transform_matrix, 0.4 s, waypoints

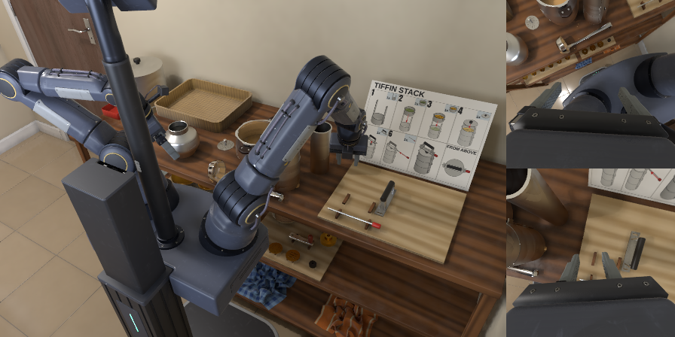R 496 -320 161, 31 8 -95, 28 -96 1, 42. L 145 105 324, 32 -19 -93, -51 -86 0, 110. Base. Camera -537 -653 1012, 64 44 -63, 52 -85 -7
right matrix: 0.906 0.284 0.313 0.496 0.273 -0.959 0.080 -0.320 0.323 0.013 -0.946 0.161; gripper: 0.042
left matrix: 0.799 -0.508 0.323 0.145 -0.469 -0.862 -0.193 0.105 0.377 0.003 -0.926 0.324; gripper: 0.110
base: 0.000 0.000 0.000

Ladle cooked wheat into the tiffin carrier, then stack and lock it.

right matrix: 0.943 -0.021 0.331 0.509 -0.013 -1.000 -0.025 -0.455 0.332 0.020 -0.943 0.096
left matrix: 0.799 -0.507 0.323 0.145 -0.469 -0.862 -0.193 0.105 0.377 0.003 -0.926 0.324
